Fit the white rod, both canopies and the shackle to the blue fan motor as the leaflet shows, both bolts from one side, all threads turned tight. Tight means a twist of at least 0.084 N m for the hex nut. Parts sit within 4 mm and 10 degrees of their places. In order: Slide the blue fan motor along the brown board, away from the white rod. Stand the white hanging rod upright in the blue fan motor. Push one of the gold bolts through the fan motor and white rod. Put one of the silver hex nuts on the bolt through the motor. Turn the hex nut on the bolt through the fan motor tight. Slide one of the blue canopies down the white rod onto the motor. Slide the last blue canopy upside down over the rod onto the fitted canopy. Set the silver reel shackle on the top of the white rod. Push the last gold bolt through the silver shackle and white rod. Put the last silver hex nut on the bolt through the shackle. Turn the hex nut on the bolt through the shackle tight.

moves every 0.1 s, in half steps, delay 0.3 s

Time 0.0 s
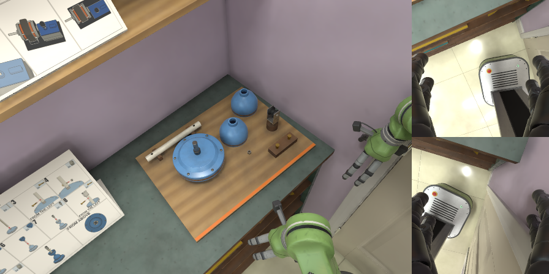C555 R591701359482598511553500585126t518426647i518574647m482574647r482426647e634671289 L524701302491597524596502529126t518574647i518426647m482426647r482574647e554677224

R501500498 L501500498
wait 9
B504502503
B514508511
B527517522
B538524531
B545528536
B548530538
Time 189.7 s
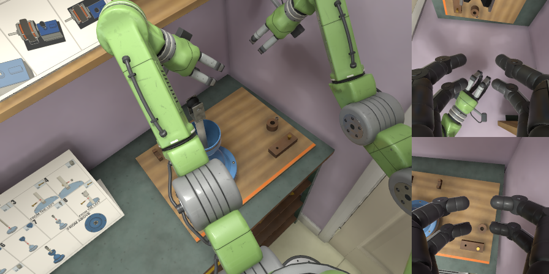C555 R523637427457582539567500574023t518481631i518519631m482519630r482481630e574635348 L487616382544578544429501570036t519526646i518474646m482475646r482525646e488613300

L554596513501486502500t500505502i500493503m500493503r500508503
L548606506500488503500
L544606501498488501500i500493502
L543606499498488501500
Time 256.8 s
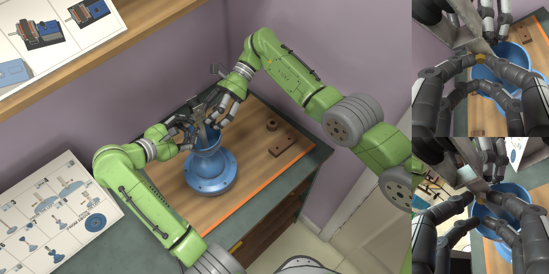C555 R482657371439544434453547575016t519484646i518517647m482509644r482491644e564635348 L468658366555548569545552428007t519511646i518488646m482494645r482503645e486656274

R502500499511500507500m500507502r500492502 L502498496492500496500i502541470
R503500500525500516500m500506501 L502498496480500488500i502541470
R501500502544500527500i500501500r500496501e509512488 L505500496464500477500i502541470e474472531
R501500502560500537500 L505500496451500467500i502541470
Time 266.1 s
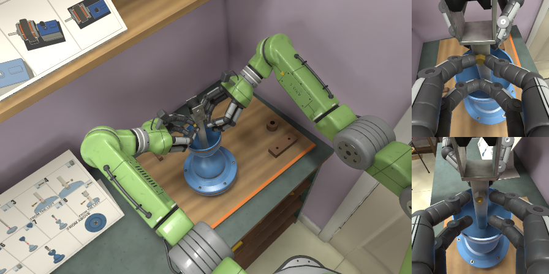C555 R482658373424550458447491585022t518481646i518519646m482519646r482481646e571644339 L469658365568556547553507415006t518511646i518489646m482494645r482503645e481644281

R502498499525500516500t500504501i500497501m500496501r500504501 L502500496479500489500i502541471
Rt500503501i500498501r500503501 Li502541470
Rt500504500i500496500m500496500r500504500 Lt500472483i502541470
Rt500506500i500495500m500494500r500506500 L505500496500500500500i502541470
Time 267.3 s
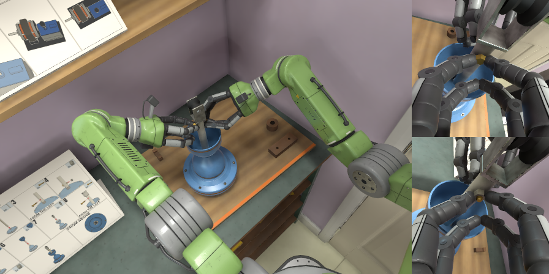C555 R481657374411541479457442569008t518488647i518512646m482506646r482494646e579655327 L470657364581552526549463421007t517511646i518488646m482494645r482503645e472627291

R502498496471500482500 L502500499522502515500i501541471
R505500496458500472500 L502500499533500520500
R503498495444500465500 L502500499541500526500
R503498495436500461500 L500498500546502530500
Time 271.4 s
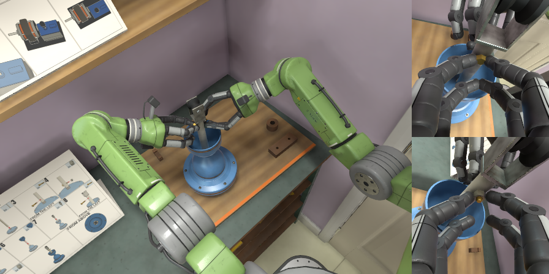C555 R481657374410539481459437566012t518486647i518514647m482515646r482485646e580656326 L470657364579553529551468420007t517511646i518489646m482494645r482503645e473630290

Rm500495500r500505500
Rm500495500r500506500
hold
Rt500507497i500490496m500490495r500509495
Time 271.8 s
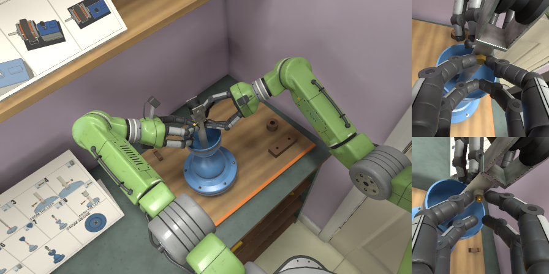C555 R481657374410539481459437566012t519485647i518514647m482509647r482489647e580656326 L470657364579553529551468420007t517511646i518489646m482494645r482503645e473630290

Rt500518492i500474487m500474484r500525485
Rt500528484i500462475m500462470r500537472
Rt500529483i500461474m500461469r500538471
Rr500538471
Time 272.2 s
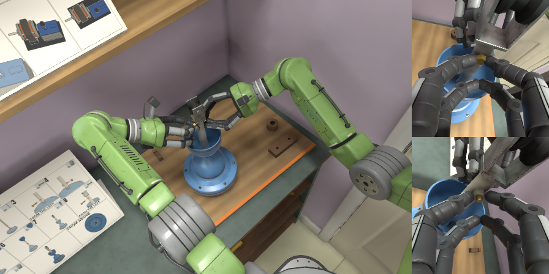C555 R481657374410539481459437566011t519486646i518513646m482506647r482493647e580656326 L470658364579553529551468420007t517511646i518489646m482494645r482503645e473630290

R500498497496500498500
R502498496489500493500 L502500499502502503500
R503498498481500489500 L502500499508502507500
R503498498475500484500 L502500499511500507500
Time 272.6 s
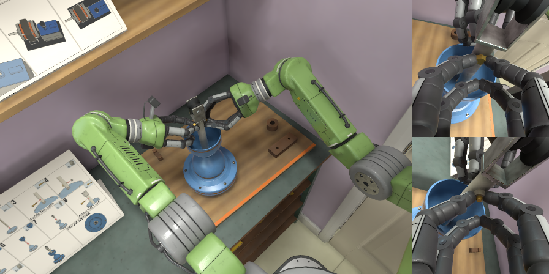C555 R481657374410539481459437566006t519488645i518511645m482504646r482494645e580656326 L470658364579553529551468420006t517511646i518489646m482494645r482503645e473630290

R502498496470500481500 L502500499513500507500
R502498496467500480500 L500500497515500509500
R505496496470500481500 L502500499515500509500
R505496496472500481500 L502500499512500509500
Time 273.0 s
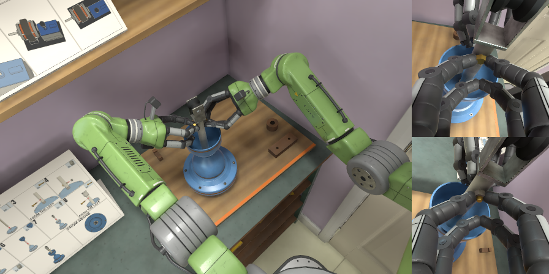C555 R481658374413543476454450574006t519488645i518511645m482504646r482494645e578653329 L470658364578555532551474418006t517511646i518489646m482494645r482503645e474632289

R503496498479500486500 L503500498509500505500
R503496498485500491500 L503500498505500503500
L502500499502502503500
hold
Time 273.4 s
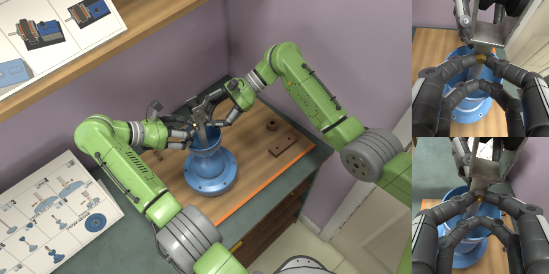C555 R481658373420549465449476583006t519488645i518511645m482504646r482494645e574648334 L469658365574556537553486416006t518511646i518489646m482494645r482503645e476636286

L503500498500500500500t501471483i499540471
hold
hold
R503496498492498496500
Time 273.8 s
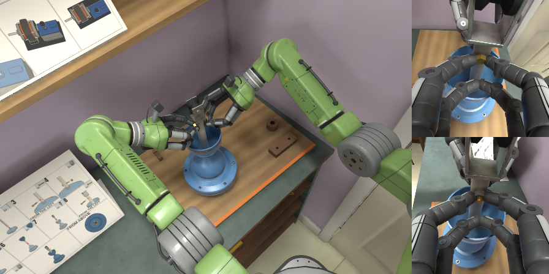C555 R481658373422550462448483584006t519488645i518511645m482504646r482494645e573646335 L469658365573556538553489416006t518511646i518489646m482494645r482503645e476637286

R505498496484498492500
R503496498476500486500
R503496495470500481500
R503496495465500479500
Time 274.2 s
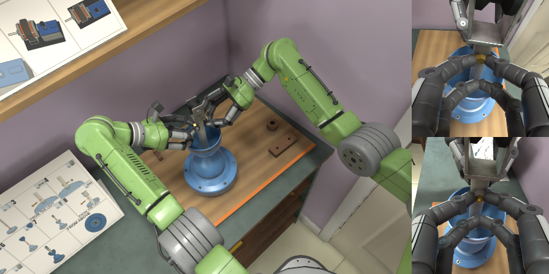C555 R481658373423550460448486584006t519488645i518511645m482504646r482494645e573646336 L469658365573556539553489416006t519511646i518489646m482494645r482503645e477638286

R505496496467500480500
R505496496475500484500
R505496496483500488500
R502496496491500495500
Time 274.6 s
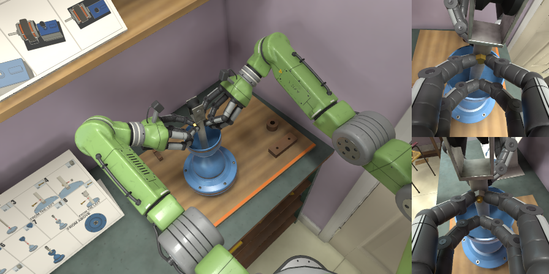C555 R482658372429549449447511584006t519489645i518511645m482504646r482494645e569641341 L469658365573556539553489416006t519511646i518489646m482494645r482503645e477637286

R502496496496500498500
R503496498
hold
hold
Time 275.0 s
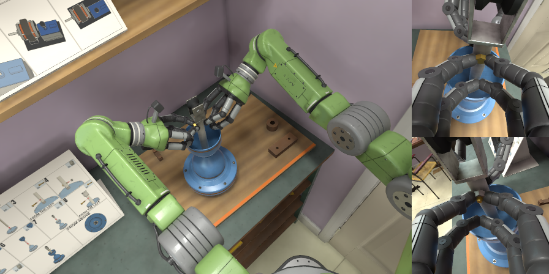C555 R482658372434548443449528582006t519489645i518511645m482504646r482494645e567637344 L469658365573556539553489416006t519511646i518489646m482494645r482503645e477638286

R503496498493500498500
R503496498485500491500
R503496498479498486500
R502496496475498484500
R502496496477500487500
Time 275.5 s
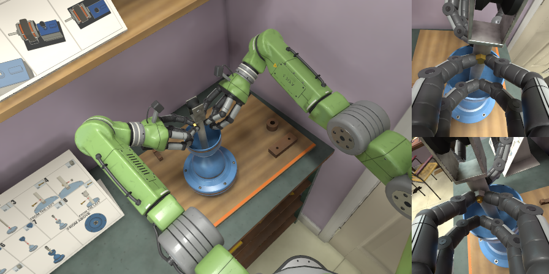C555 R482658372434547442450531581006t519489645i518511645m482504646r482494645e567637345 L469658365573556539553489416006t519511646i518489646m482494645r482503645e477638286

R503496495483500491500
R503498495491500495500 L503498498
Re493536511
hold
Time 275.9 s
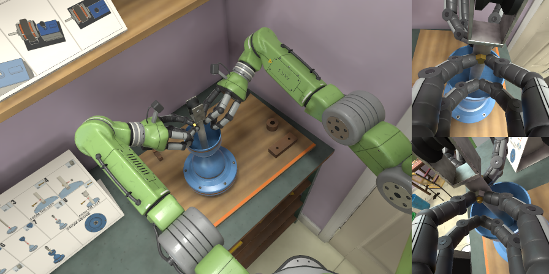C555 R482657371439544434453547575006t518488645i518511645m482504646r482494645e564633349 L469658365573556539553489416006t519511646i518489646m482494645r482503645e477638286

Re492538509
hold
hold
Rt500521489i500469482m500469479r500530480
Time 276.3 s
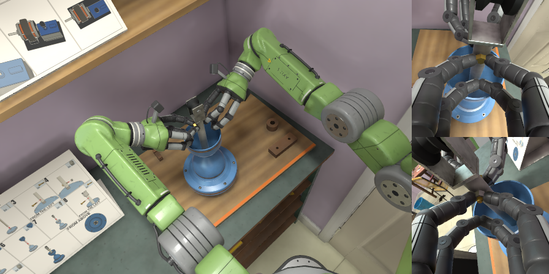C555 R483657371440542432456553572006t518488645i518511645m482504646r482494645e564632349 L469658365573556539553489416006t519511646i518489646m482494645r482503645e477637286

Rt500508497i500488496m500488495r500511495
Rt500499500i500501500m500501500r500499500
Rt500499500
Rt500498499i500501499m500501499r500499499
Rt500498499i500501499m500501499r500499499
Rt500497500i500503500m500503500r500497500
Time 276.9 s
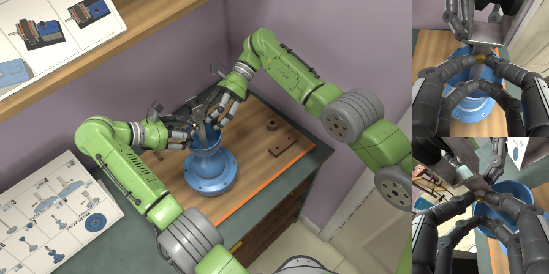C555 R483657371440542432455553572010t518487646i518513646m482505646r482492646e564632349 L469658365573556539553489416006t519511646i518489646m482494645r482503645e477637286

Rt500498500r500498500
Ri500503500m500503500r500497500
R502498499511500507500t500498501m500510501r500492501e500514497 Le497498502
R500498500524500514500t500498501i500502501m500510501r500492501
R501500502543500525500t500498501i500502501r500493501 Li501540472
R501500502560500537500m500504500
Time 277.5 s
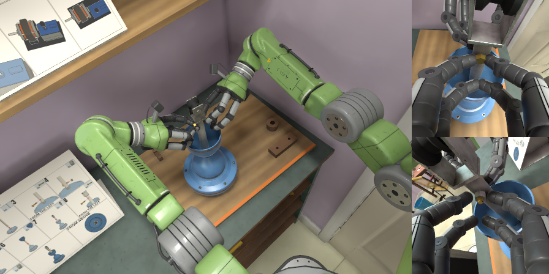C555 R483657371440542432455553572017t518484645i518516646m482509646r482489645e564632349 L469658365573556538553489416006t519511646i518489646m482494645r482503645e477637286

R500500500570500544500t500499500
R500498500574500549500
R498498501573500547500
R500498503566500542500t500502500i500498500m500498500r500502500
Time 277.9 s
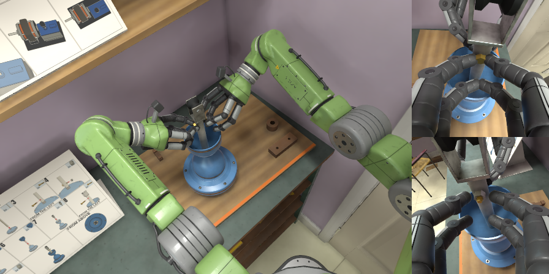C555 R482658372429550449448512584021t518481646i518519647m482519647r482481647e568639343 L469658365573556538553489416006t519511646i518489646m482494645r482503645e477637286

R500498503550500532500t500504499i500493498m500493498r500507498
R501498502532500521500t500501500i500498500m500498500r500502500
R500498500516500510500t500503500i500496500m500496500r500504500
Rt500503501i500497501m500497501r500503501 Li501540472
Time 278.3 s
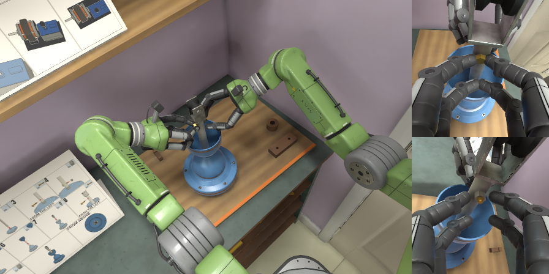C555 R481657374414544474454453575020t518482646i518518646m482518647r482482647e577651330 L469658364573556538553489416006t519511646i518489646m482494645r482503645e476637286

Rm500496500r500504500 Lt499471482i501540472
Rt500504500i500495500m500495500r500505500 Li501540472
Rt500505500i500501500m500495500r500505500 Li501540472
Rt500500499i500501500m500495500r500505500 Li501540472
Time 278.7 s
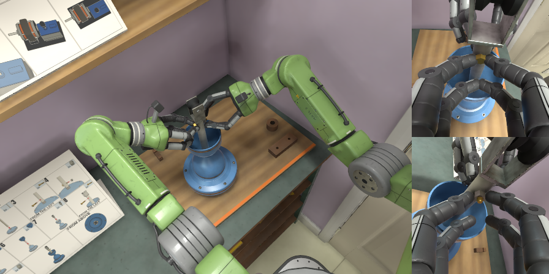C555 R481657374411541479457442569012t518486646i518514647m482513647r482486647e579655327 L469658365573556538553489416006t519511646i518489646m482494645r482503645e476637286

Rt500499499m500495500r500505500 Li501540472
Rt500502499i500498499 Lt500472483i501540472
Rt500514495i500481492m500484492r500516492 Li501540472
Rt500525488i500467481m500470480r500530480 Li501540472
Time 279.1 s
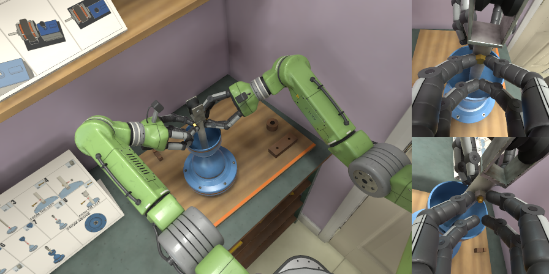C555 R481657374411541479457442570012t518487647i518514647m482508647r482492647e579655327 L469658365573556539553489416006t518511646i518489646m482494645r482503645e476637286

Rt500531482i500459472m500462470r500538470 Li501540472
R503498498499500498500 Li501540472
R503498498491500495500i500459472 Li501540472
R502498496481500489500r500536472 Li501540472
R502498496475500484500
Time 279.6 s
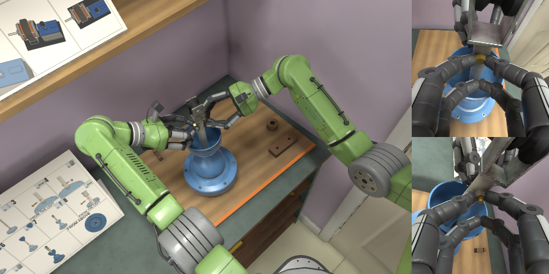C555 R481657374411541479457442570007t518489646i518512646m482505645r482495645e579655327 L469658365573556539553489416006t518511646i518489646m482494645r482503645e476637286

R503500498470500481500
R503500498471500482500
R503498498476500486500
Re486504518
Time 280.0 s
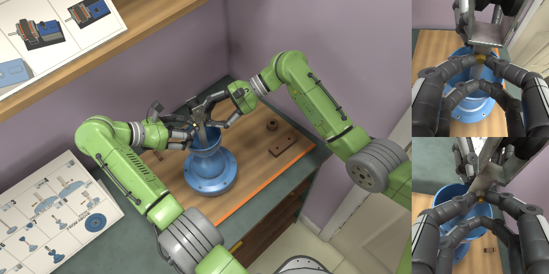C555 R481657374414544474453455576006t518490646i518512646m482505645r482495645e577652329 L469658365573556539553489416006t518511646i518489646m482494645r482503645e476637286

R503498498498498497500
hold
hold
R502498499492500496500
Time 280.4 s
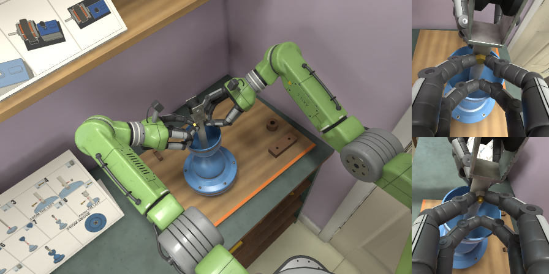C555 R481658373419548466450473582006t518490646i518512646m482505645r482495645e575649333 L469658365573556539553489416006t518511646i518489646m482494645r482503645e476637286

R502498499484500490500
R503498498476500486500
R502498496470500481500e483482526
R503498498465500479500
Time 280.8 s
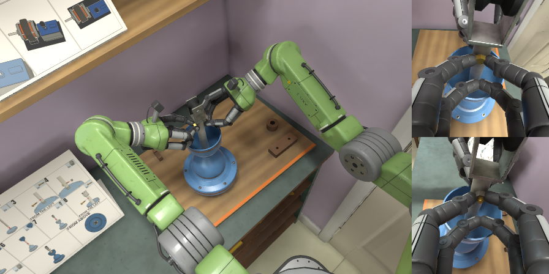C555 R481658373420548464449476582006t518489646i518512646m482505645r482495645e574649334 L469658365573556539553489416006t518511646i518489646m482494645r482503645e477637286

R503498498465500479500
R503498498474500483500
R503498498483500488500
R502498496489500493500
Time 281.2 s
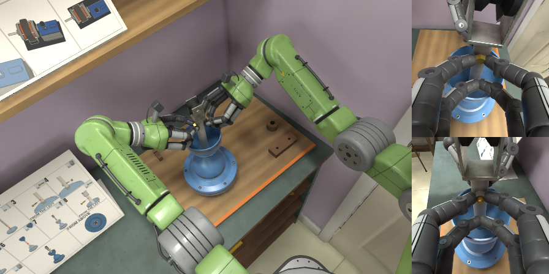C555 R482658373427550454447501585006t517489646i518511646m482505645r482495645e570644339 L469658365573556539553489416006t518511646i518489646m482494645r482503645e476637286

Rt502530481i499460473
R503498498
hold
R502498499497500500500
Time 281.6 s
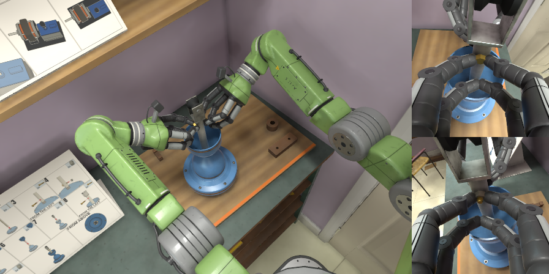C555 R482658372431549446448518583006t517489646i518511646m482505645r482495645e568641343 L469658365573556539553489416006t518511646i518489646m482494645r482503645e477637286

R503498498489500493500
R503498498479500486500
R502498496472500484500
R502498496472500484500i499460473e484486525
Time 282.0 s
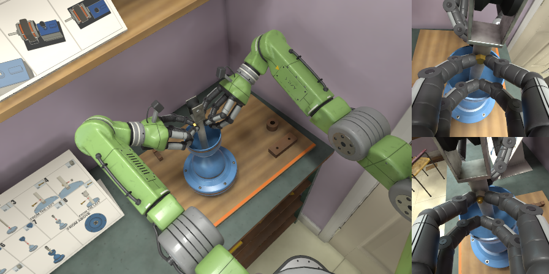C555 R482658372431549446448519583006t518489646i518511646m482505645r482495645e568641343 L469658365573556539553489416006t518511646i518489646m482494645r482503645e477637286

R503498498484500490500i499460473
Ri499460474
R502498496499500498500i499460474
Ri499460474
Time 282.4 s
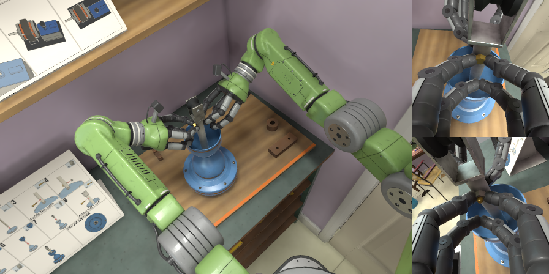C555 R482658372436545438451539578006t518489646i518511646m482505645r482495645e566637347 L469658365573556539553489416006t518511646i518489646m482494645r482503645e477637286

Ri499460474
Ri499460474
Rt501524487i499468482m500471481r500529481
Rt500509497i500488496m500489495r500511495
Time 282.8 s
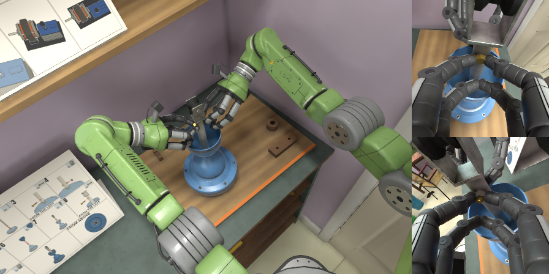C555 R482657371437545437452541577006t518489646i518512646m482505645r482495645e565637347 L469658365573556539553489416006t518511646i518489646m482494645r482503645e477637286

Rt500499500i500500501m500501500r500499500
Ri500501500
Rt501499499i500502500m500501500r500499500
Rt500499499i500502499m500501499r500499499
Rt500496500i500505500m500506500r500494500
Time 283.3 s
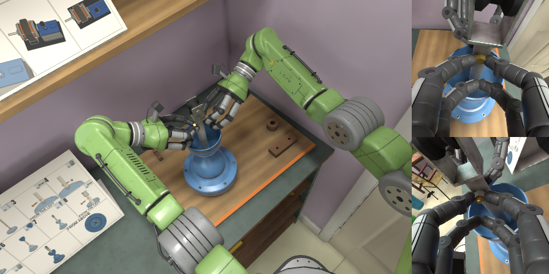C555 R482657371437545437452541577010t517487647i518513647m482506646r482493646e565637347 L469658365573556539553489416006t518511646i518489646m482494645r482503645e477637286

Rt500495500i500505500m500509501r500492501
Rt501497500i500503500m500508501r500492501
Rt501500500i500499500
R503498498501500502500t500499500i500501500m500505500r500495500
R502498499511500507500t500499500
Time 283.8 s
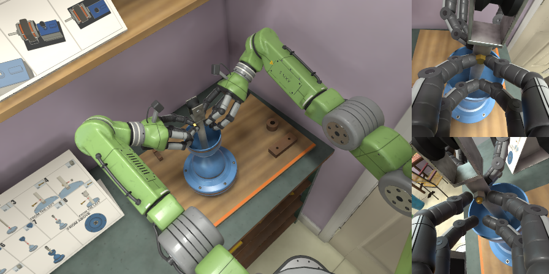C555 R482658371437545436452542577019t518483647i518517646m482512646r482488646e565637347 L469658365573556538553489416006t518511646i518489646m482494645r482503645e477637286

R502500499524500514500
R502502499544500527500
R500500500560500537500
R498498501570500544500
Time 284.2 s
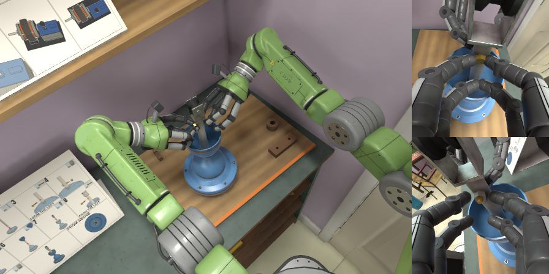C555 R482657372436546438451538578021t518481647i518518646m482518646r482482646e566637347 L469658365573556538553489416006t518511646i518489646m482494645r482503645e477637286

R500498503574500549500
R500498503573500547500
R500498503566500542500t500502500i500498500m500498500r500502500 L502500499
R498496501550500532500t500505498i500494498m500494498r500506498
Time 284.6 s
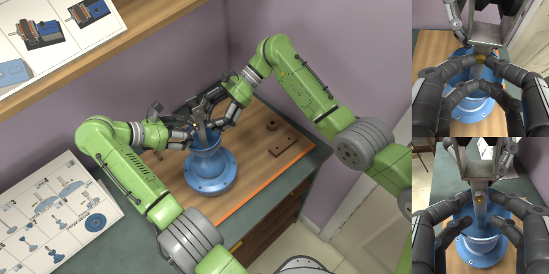C555 R482658373424550458447490585022t518481647i518519646m482519646r482481646e572647337 L469658365573556538553489416006t518511646i518489646m482494645r482503645e476637286

R500498500532500521500t500502500i500498500m500498500r500501500
R502498499516500510500t500504501i500496501m500496501r500503501
R502500499505500503500t500503501r500502501
Rt500505500i500496500m500496500r500504500
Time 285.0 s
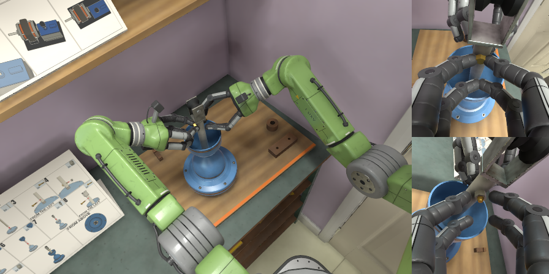C555 R481657374410539480458438567018t518483646i518517646m482518646r482483646e579658327 L469658364573556538553489416006t518511646i518489646m482494645r482503645e476637286

Rt500506500i500494500m500494500r500505500
R502498499i500499499
Rt500502499i500499499m500495500r500504500
Rm500494500r500505500
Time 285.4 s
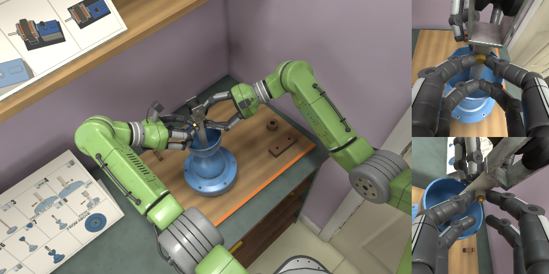C555 R481657374408537483461432562012t518487647i518514647m482514647r482486646e580659325 L469658365573556539553489416006t518511646i518489646m482494645r482503645e476637286

Rm500495500r500505500
Rr500505500
Rt500509496i500488495m500489494r500510495
Rt500521490i500472486m500473483r500525484
